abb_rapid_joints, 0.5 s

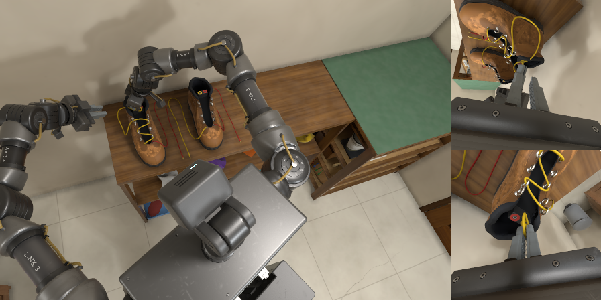R joints 97 24 -112 82 -53 0 116, 660 -170 204, 30 19 -93, -54 84 0, 4. L joints 86 10 -84 59 -53 20 43, 662 -48 280, 7 -72 -69, 97 -11 21, 14. Torso joints 839. Base. Camera 22 92 1196, 24 -36 -90, -69 -72 10
T_ROB_R: MoveAbsJ [97.0,24.4,-112.0,82.3,-53.1,-0.4,116.5], vmax, fine, tool0;
T_ROB_R: g_MoveTo 4.5;
T_ROB_L: MoveAbsJ [85.6,10.1,-84.3,59.2,-53.4,19.9,42.6], vmax, fine, tool0;
T_ROB_L: g_MoveTo 14.5;
Set_torso [839.5];
Set_base [0.0,0.0,0.0];

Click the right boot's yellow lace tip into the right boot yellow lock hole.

T_ROB_R: MoveAbsJ [97.1,24.5,-111.6,82.6,-53.7,-0.3,116.7], vmax, fine, tool0;
T_ROB_R: g_MoveTo 0.0;
T_ROB_L: MoveAbsJ [85.6,10.3,-84.1,59.7,-53.5,19.7,42.8], vmax, fine, tool0;
Set_base [0.1,0.0,0.0];
